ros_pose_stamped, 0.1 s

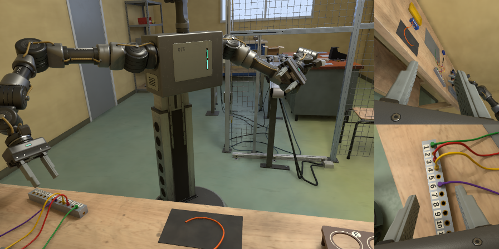R 365 -696 87, 59 27 -76, 53 -84 10, 50. L 556 106 278, 34 -92 -18, -49 -34 80, 50. Camera 1152 -674 494, -80 48 -36, 54 84 -5
right_pose: {position: {x: 0.3646, y: -0.6963, z: 0.0875}, orientation: {x: -0.897, y: -0.277, z: -0.342, w: 0.047}}
right_gripper: {position: 0.0501}
left_pose: {position: {x: 0.5562, y: 0.1064, z: 0.2782}, orientation: {x: 0.761, y: -0.100, z: 0.298, w: 0.568}}
left_gripper: {position: 0.0501}

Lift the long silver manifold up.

right_pose: {position: {x: 0.3687, y: -0.7009, z: 0.0722}, orientation: {x: -0.904, y: -0.259, z: -0.330, w: 0.084}}
left_pose: {position: {x: 0.5566, y: 0.1061, z: 0.2702}, orientation: {x: 0.770, y: -0.050, z: 0.287, w: 0.568}}
